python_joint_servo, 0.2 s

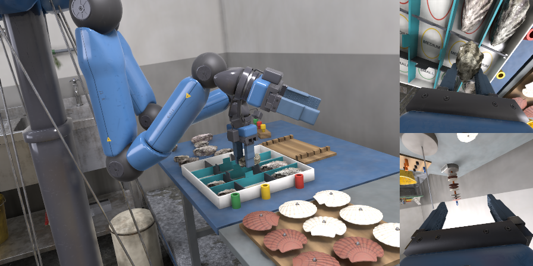R joints 32 -6 142 1 -72 0, 459 -452 327, 77 -47 -43, 53 85 0, 94. L joints -35 15 94 0 -110 -124, 442 -39 87, 0 1 -100, 35 -94 -1, 42. Torso joints 697. Base. Camera 104 -1099 501, 18 95 -26, 97 -22 -13
right.servo_j([0.563, -0.101, 2.487, 0.010, -1.255, -0.006])
right.gripper.move(0.094)
left.servo_j([-0.617, 0.269, 1.635, -0.005, -1.912, -2.169])
left.gripper.move(0.042)
torso.move(0.697)
base.move(0.000, 0.000, 0.000)

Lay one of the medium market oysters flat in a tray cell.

right.servo_j([0.563, -0.102, 2.488, 0.010, -1.255, -0.006])
left.servo_j([-0.704, 0.315, 1.545, -0.007, -1.859, -2.256])
left.gripper.move(0.038)
